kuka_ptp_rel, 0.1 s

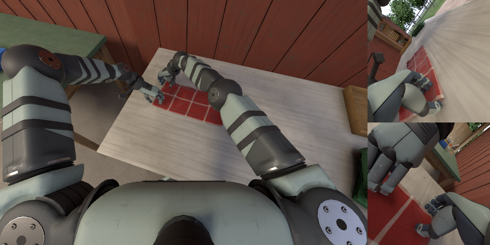R joints 88 -17 26 24 1 -41 -52, 630 96 813, -3 -4 -100, 46 89 -5, 36, tips 12 15 104, 18 64 105, 3 64 105, -11 64 102. L joints 109 21 15 77 -24 -44 -95, 519 145 813, 0 -6 -100, 14 99 -6, 36, tips 12 -15 104, 18 -64 105, 4 -63 105, -11 -64 102. Torso joints 689. Base. Head 0 64. Camera 116 2 1401, 44 0 -90, 0 -100 0

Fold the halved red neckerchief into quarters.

R: PTP_REL {A1 -0.05, A2 -0.02, A3 -0.01, A4 -0.10, A5 0.00, A6 -0.06, A7 0.00}
R: SET_thumb({thumb_x -0.1, thumb_y 1.1, thumb_z 0.5})
R: SET_index({index_x 0.0, index_y -1.2, index_z 0.9})
R: SET_middle({middle_x 0.0, middle_y -1.2, middle_z 0.3})
R: SET_ring({ring_x 0.0, ring_y -1.0, ring_z 0.0})
L: PTP_REL {A1 0.05, A2 -0.01, A3 0.01, A4 0.03, A5 0.01, A6 -0.02, A7 0.04}
L: GRIP(35.8)
L: SET_index({index_x 0.0, index_y 1.2, index_z 0.0})
L: SET_middle({middle_x 0.0, middle_y 1.4, middle_z 0.0})
L: SET_ring({ring_x 0.0, ring_y 1.2, ring_z 0.0})
